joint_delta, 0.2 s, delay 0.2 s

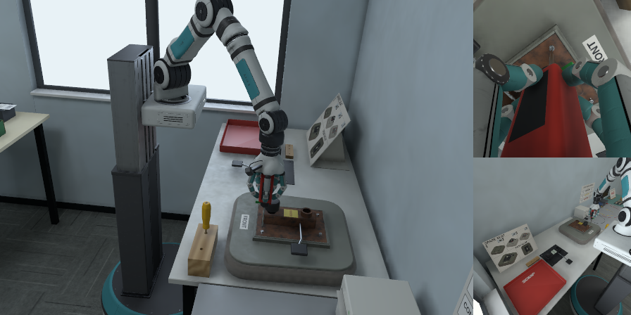R joints 44 37 102 -1 41 -132, 448 -382 241, 0 -1 -100, 2 100 -1, 39, tips 0 -28 146, 26 -7 146, 14 23 145, -14 23 145, -25 -7 146. Torso joints 826. Base. Camera 403 -1528 948, -4 89 -45, 100 8 5

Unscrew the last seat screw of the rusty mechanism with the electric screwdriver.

R562459535502505437485t500532480i460511470m479467472r522467471l539512471 B500500500
